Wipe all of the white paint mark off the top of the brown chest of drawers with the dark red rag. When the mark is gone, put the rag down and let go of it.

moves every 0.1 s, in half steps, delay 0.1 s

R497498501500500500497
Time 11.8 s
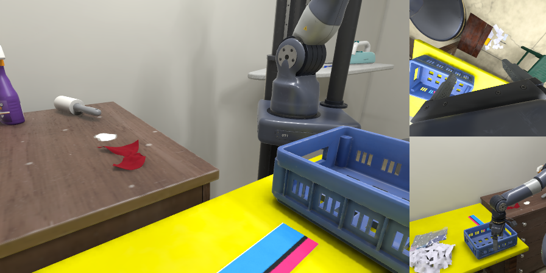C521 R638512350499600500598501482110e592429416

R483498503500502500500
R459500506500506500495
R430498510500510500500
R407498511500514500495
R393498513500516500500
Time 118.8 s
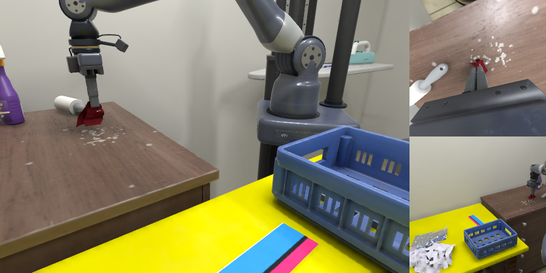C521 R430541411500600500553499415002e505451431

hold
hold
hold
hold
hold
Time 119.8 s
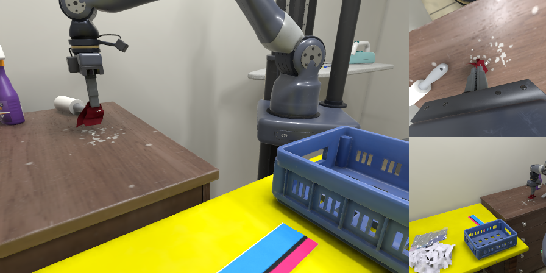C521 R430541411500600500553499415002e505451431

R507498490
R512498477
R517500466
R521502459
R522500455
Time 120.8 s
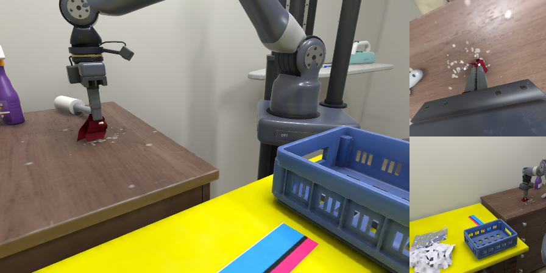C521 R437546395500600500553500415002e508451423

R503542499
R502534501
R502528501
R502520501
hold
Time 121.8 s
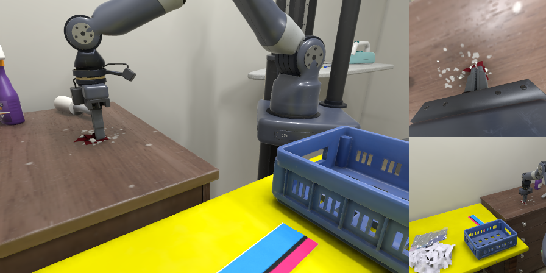C521 R438556394500600500553500415002e505455422

hold
hold
hold
hold
hold
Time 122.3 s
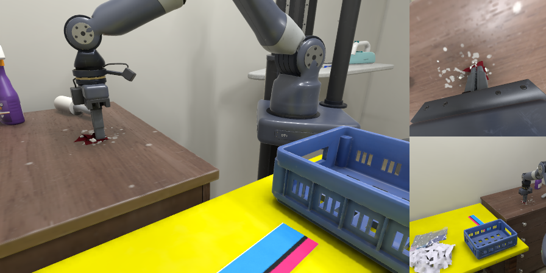C521 R438556394500600500553500415002e505455422

hold
hold
hold
R502494501
R502486501
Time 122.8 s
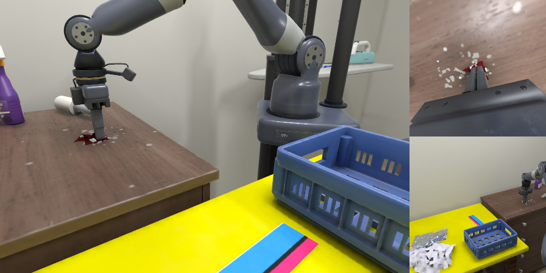C521 R438556394500600500553500415002e505455422

R500478500
R500470500
R502460501
R501454503
R496454512
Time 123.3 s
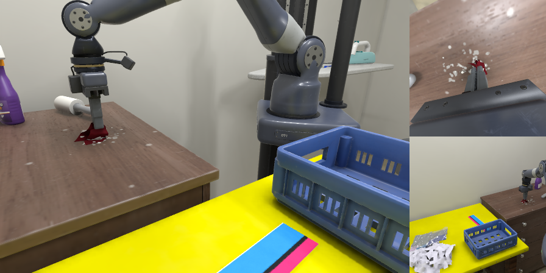C521 R438548394500600500553500415002e507452422

R492460521
R487470531
R484482541
R482494545
R482498545
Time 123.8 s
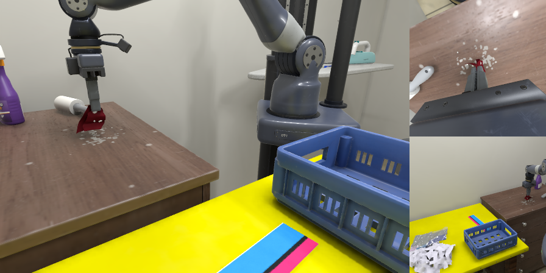C521 R434541403500600499553499415002e507450428

R484500537502500501500
R487498529
R494498521
R496498516
R498500508
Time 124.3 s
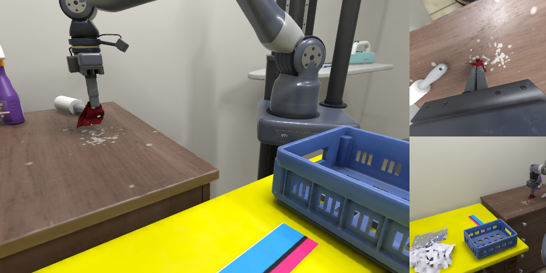C521 R430540411500600500553500415002e506451431

hold
hold
hold
hold
hold
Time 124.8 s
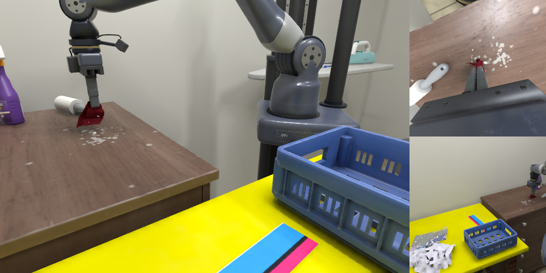C521 R430541411500600500553500415002e505451431

hold
hold
hold
hold
hold
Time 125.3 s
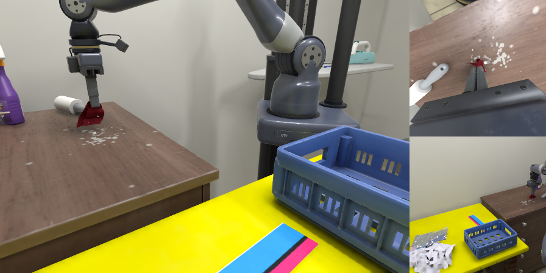C521 R430541411500600500553500415002e505451431

hold
hold
hold
hold
hold
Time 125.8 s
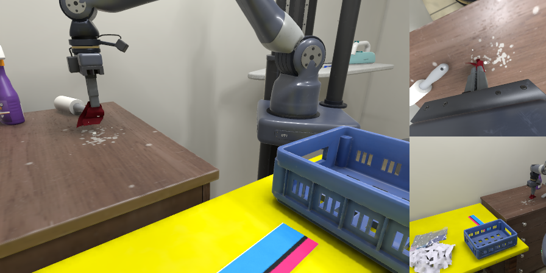C521 R430541411500600500553500415002e505451431

hold
hold
hold
hold
hold
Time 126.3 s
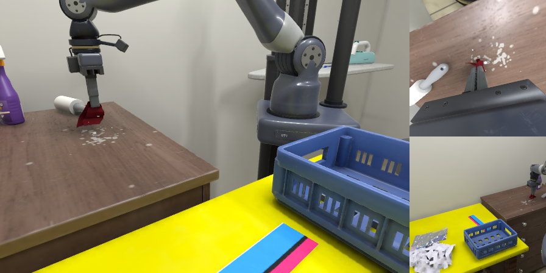C521 R430541411500600500553500415002e505451431

hold
hold
hold
hold
hold
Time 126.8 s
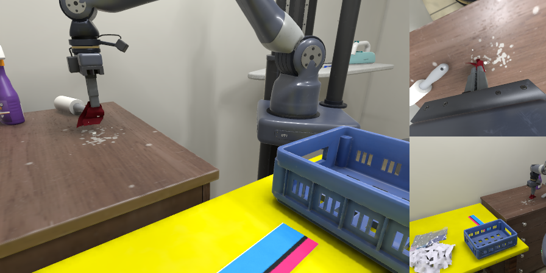C521 R430541411500600500553500415002e505451431

hold
hold
hold
hold
hold
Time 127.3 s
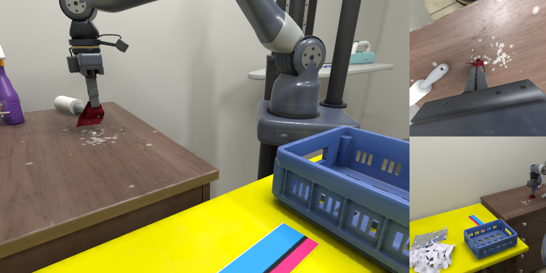C521 R430541411500600500553500415002e505451431

hold
hold
hold
hold
hold
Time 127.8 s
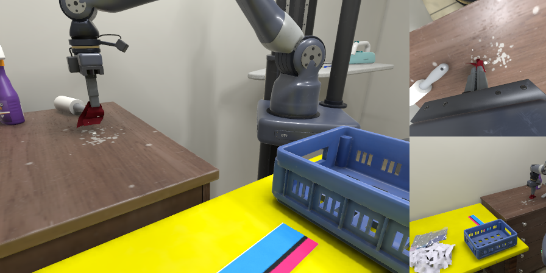C521 R430541411500600500553500415002e505451431

hold
hold
hold
hold
hold
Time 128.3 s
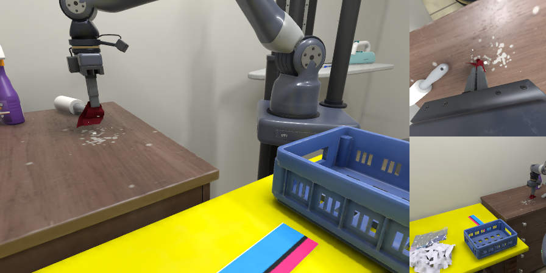C521 R430541411500600500553500415002e505451431

hold
hold
hold
hold
hold
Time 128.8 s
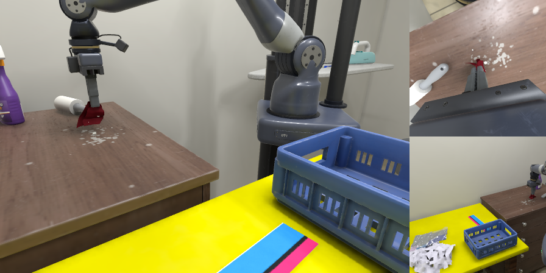C521 R430541411500600500553500415002e505451431

hold
hold
hold
hold
hold
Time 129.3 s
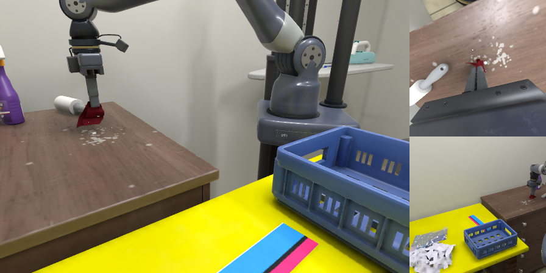C521 R430541411500600500553500415002e505451431

hold
hold
hold
hold
hold
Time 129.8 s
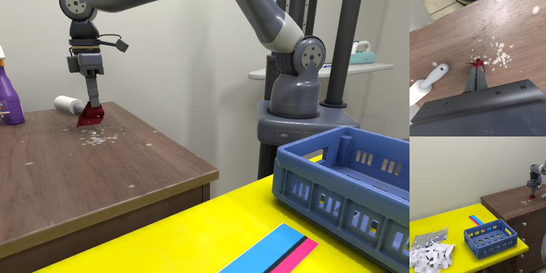C521 R430541411500600500553500415002e505451431

hold
hold
hold
hold
hold
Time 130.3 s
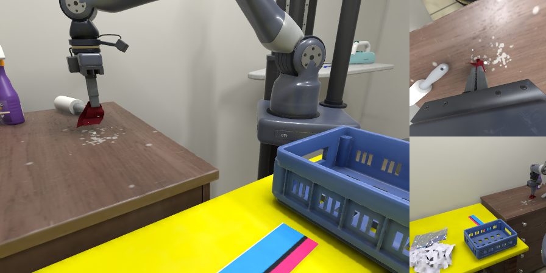C521 R430541411500600500553500415002e505451431

hold
hold
hold
hold
hold
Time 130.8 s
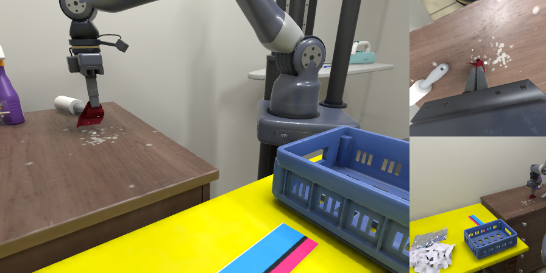C521 R430541411500600500553500415002e505451431

hold
hold
hold
hold
hold
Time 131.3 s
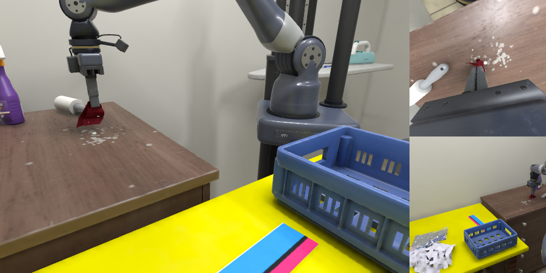C521 R430541411500600500553500415002e505451431

hold
hold
hold
hold
hold
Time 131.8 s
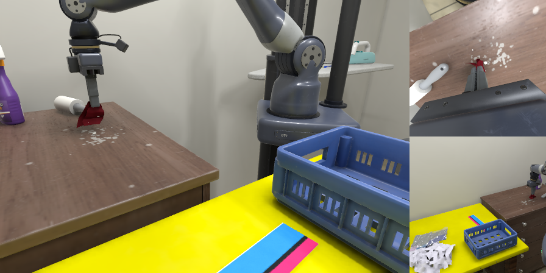C521 R430541411500600500553500415002e505451431

hold
hold
hold
hold
hold
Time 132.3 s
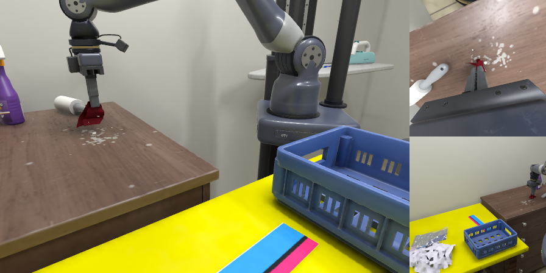C521 R430541411500600500553500415002e505451431

hold
hold
hold
hold
hold
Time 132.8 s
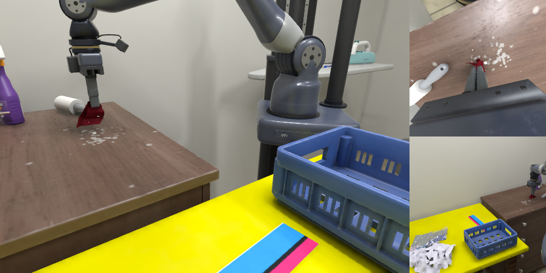C521 R430541411500600500553500415002e505451431

hold
hold
hold
hold
hold
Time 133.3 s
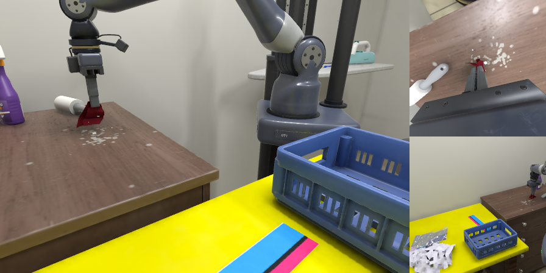C521 R430541411500600500553500415002e505451431

hold
hold
hold
hold
hold
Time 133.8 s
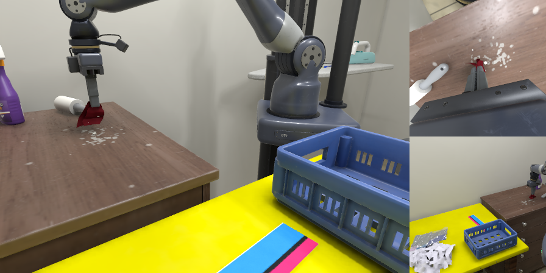C521 R430541411500600500553500415002e505451431

hold
hold
hold
hold
hold
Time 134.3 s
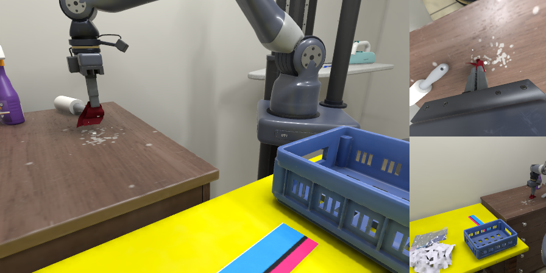C521 R430541411500600500553500415002e505451431

hold
hold
hold
hold
hold
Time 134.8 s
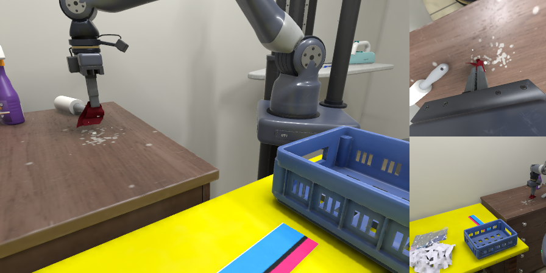C521 R430541411500600500553500415002e505451431

hold
hold
hold
hold
hold
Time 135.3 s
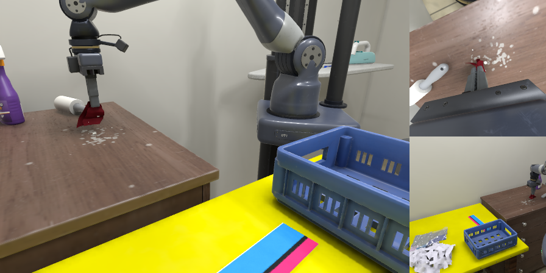C521 R430541411500600500553500415002e505451431

hold
hold
hold
hold
hold
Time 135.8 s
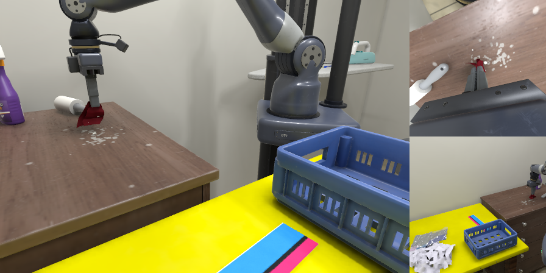C521 R430541411500600500553500415002e505451431

hold
hold
hold
hold
hold
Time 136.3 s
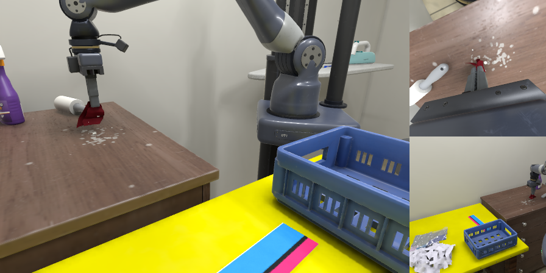C521 R430541411500600500553500415002e505451431

hold
hold
hold
hold
hold
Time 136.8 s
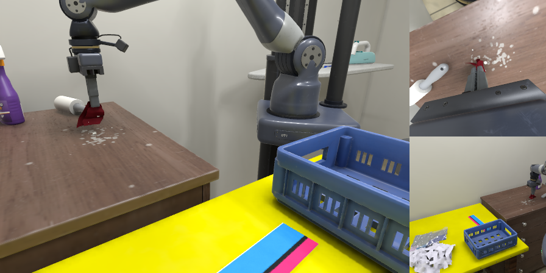C521 R430541411500600500553500415002e505451431

hold
hold
hold
hold
hold
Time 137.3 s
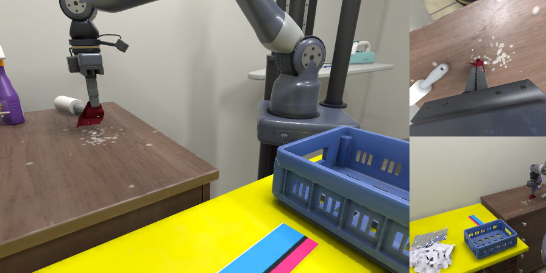C521 R430541411500600500553500415002e505451431

hold
hold
hold
hold
hold
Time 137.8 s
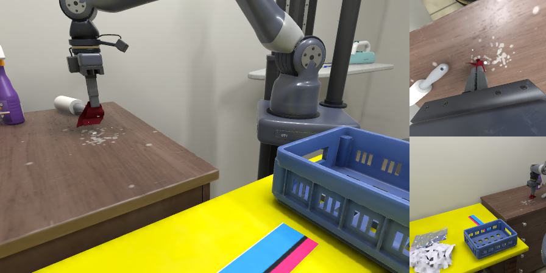C521 R430541411500600500553500415002e505451431

hold
hold
hold
hold
hold
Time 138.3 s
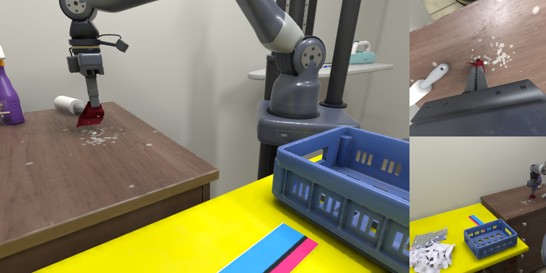C521 R430541411500600500553500415002e505451431

hold
hold
hold
hold
hold
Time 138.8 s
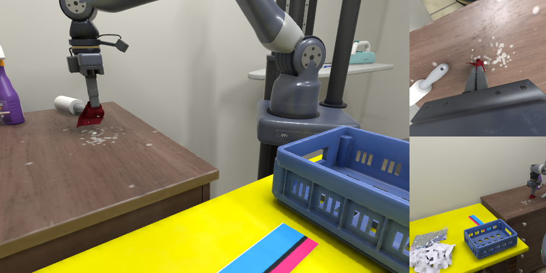C521 R430541411500600500553500415002e505451431

hold
hold
hold
hold
hold
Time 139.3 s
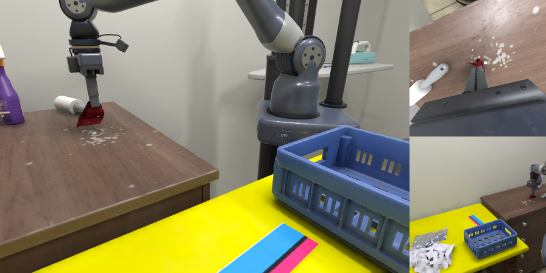C521 R430541411500600500553500415002e505451431

hold
hold
hold
hold
hold
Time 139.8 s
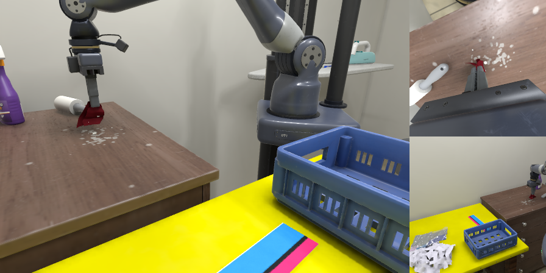C521 R430541411500600500553500415002e505451431

hold
hold
hold
hold
hold
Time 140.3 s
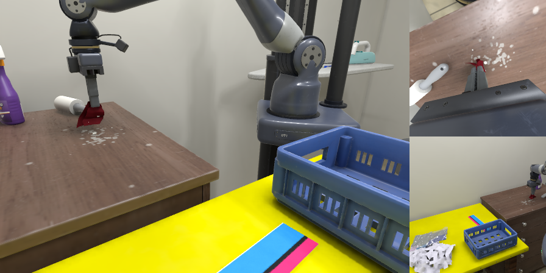C521 R430541411500600500553500415002e505451431

hold
hold
hold
hold
hold
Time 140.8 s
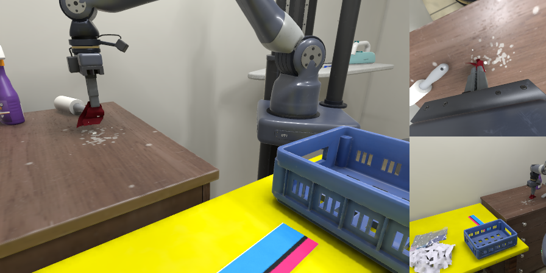C521 R430541411500600500553500415002e505451431

hold
hold
hold
hold
hold
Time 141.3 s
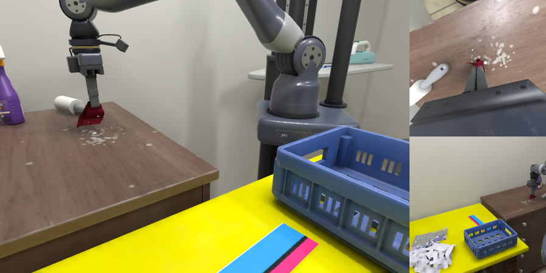C521 R430541411500600500553500415002e505451431

hold
hold
hold
hold
hold
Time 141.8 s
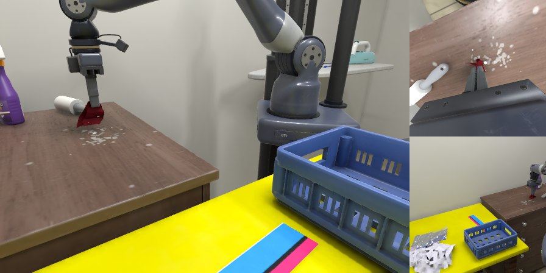C521 R430541411500600500553500415002e505451431

hold
hold
hold
hold
hold
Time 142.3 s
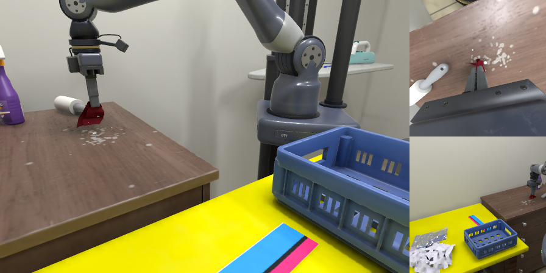C521 R430541411500600500553500415002e505451431

hold
hold
hold
hold
hold
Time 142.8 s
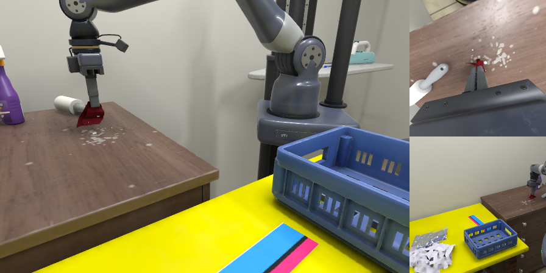C521 R430541411500600500553500415002e505451431

hold
hold
hold
hold
hold
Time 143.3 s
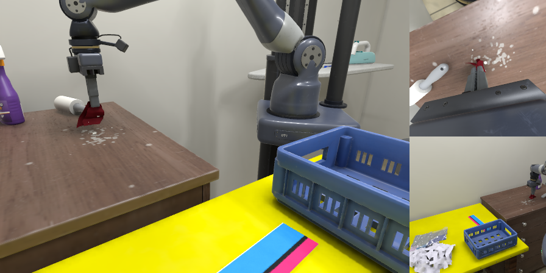C521 R430541411500600500553500415002e505451431

hold
hold
hold
hold
hold
